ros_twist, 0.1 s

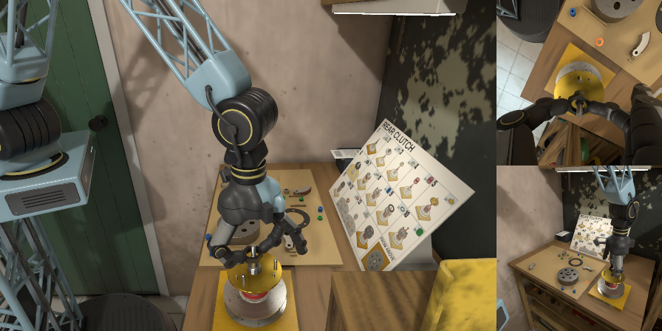R 485 -424 149, 1 0 -100, 99 12 1, 31, tips 0 -29 158, 30 103 174, 0 25 159, -30 95 176. Camera 329 -831 570, 31 83 -46, 93 -37 -4

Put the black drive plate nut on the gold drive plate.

twist: {linear: {x: 0.010, y: -0.006, z: -0.004}, angular: {x: 0.00, y: 0.00, z: 0.00}}
gripper: {position: 0.016}
thumb: {thumb_x: 0.000, thumb_y: 0.000, thumb_z: 0.000}
index: {index_x: 0.000, index_y: 0.000, index_z: 0.000}
middle: {middle_x: 0.000, middle_y: 0.000, middle_z: 0.000}
ring: {ring_x: 0.000, ring_y: 0.000, ring_z: 0.000}
